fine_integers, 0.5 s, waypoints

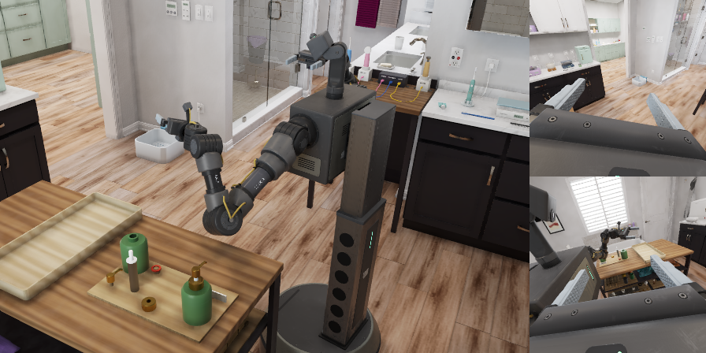R 316 -178 483, 0 100 -7, 100 0 0, 110. L 449 432 386, 89 -46 -7, -46 -84 -30, 110. Base. Camera -764 1630 1078, 50 -73 -48, -81 -58 4
31568,-17840,48253,-12593,-12600,-11730,11000,44935,43212,38598,20536,-8401,20553,11000,0,0,0

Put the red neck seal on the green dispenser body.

31254,-17759,48352,-12589,-12621,-11753,11000,44648,43288,38708,20509,-8395,20592,11000,13139,1307,2037
